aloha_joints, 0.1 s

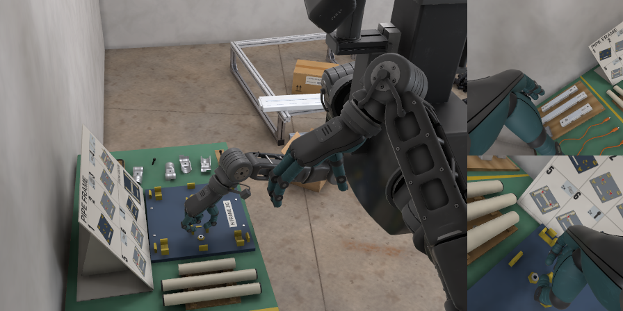R joints -14 15 -8 128 8 -73 5, 422 -207 802, 2 -3 -100, 98 19 1, 9, tips 17 30 107, 18 64 108, 6 43 74, -10 40 66. L joints 120 71 -56 135 108 -110 66, 293 246 1296, 0 0 -100, -100 0 0, 96, tips 15 12 123, 21 -106 124, 4 -106 125, -13 -107 122. Torso joints 338. Base. Camera 549 905 1848, -16 -80 -58, -98 18 2
[2.089, 1.246, -0.973, 2.358, 1.891, -1.927, 1.159, 1.00, 0.015, 0.012, 0.123, 0.021, -0.106, 0.124, 0.004, -0.106, 0.125, -0.013, -0.107, 0.122, -0.248, 0.265, -0.145, 2.232, 0.145, -1.277, 0.086, 0.09, 0.017, 0.030, 0.107, 0.018, 0.064, 0.108, 0.006, 0.043, 0.074, -0.010, 0.040, 0.066, 0.338, 0.000, 0.000, 0.000]

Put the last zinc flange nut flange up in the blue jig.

[2.089, 1.246, -0.973, 2.358, 1.892, -1.928, 1.159, 1.00, 0.015, 0.012, 0.123, 0.021, -0.106, 0.124, 0.004, -0.106, 0.125, -0.013, -0.107, 0.122, -0.216, 0.268, -0.138, 2.280, 0.160, -1.359, 0.091, 0.09, 0.017, 0.030, 0.107, 0.017, 0.064, 0.108, 0.006, 0.043, 0.074, -0.010, 0.040, 0.066, 0.338, 0.000, 0.000, 0.000]
